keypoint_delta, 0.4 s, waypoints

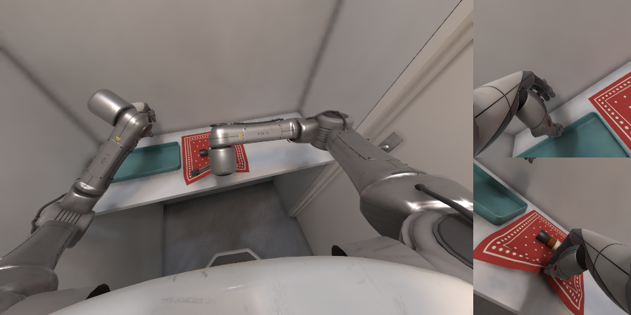R -85 558 383, -2 99 10, -24 -10 96, 0, tips 17 42 135, 18 55 136, 7 48 68, -12 47 60. L -352 446 496, -3 99 13, 24 14 -96, 61, tips 12 -12 134, 25 -89 136, 7 -90 135, -11 -90 131. Camera 599, 0 80 60, 100 0 0

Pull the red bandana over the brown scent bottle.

R498478510503501488503503488t505539480i507465479m500500500r500499500 L500500501499498502502501494t500501500i500499500m500500500r500500500
